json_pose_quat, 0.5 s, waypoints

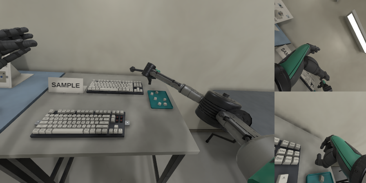R 745 -424 874, 21 -29 -93, 71 -62 35, 10, tips 18 29 107, 18 64 108, 6 44 74, -10 40 66, -21 39 60. L 577 100 1176, 32 -93 17, -94 -34 -6, 96, tips 15 12 123, 21 -106 124, 4 -106 125, -13 -107 122, -28 -104 102. Camera 174 -37 1247, 73 -37 -57, -39 -92 8
{"right": {"position": [0.745, -0.424, 0.874], "rotation": [0.180, 0.898, 0.400, 0.036], "gripper": 0.010, "thumb": [0.018, 0.029, 0.107], "index": [0.018, 0.064, 0.108], "middle": [0.006, 0.044, 0.074], "ring": [-0.010, 0.040, 0.066], "little": [-0.021, 0.039, 0.060]}, "left": {"position": [0.577, 0.100, 1.176], "rotation": [0.424, 0.512, -0.389, 0.638], "gripper": 0.096, "thumb": [0.015, 0.012, 0.123], "index": [0.021, -0.106, 0.124], "middle": [0.004, -0.106, 0.125], "ring": [-0.013, -0.107, 0.122], "little": [-0.028, -0.104, 0.102]}}

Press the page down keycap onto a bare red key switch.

{"right": {"position": [0.728, -0.432, 0.879], "rotation": [0.177, 0.896, 0.405, 0.034], "thumb": [0.017, 0.029, 0.106], "ring": [-0.010, 0.040, 0.065], "little": [-0.020, 0.039, 0.060]}}
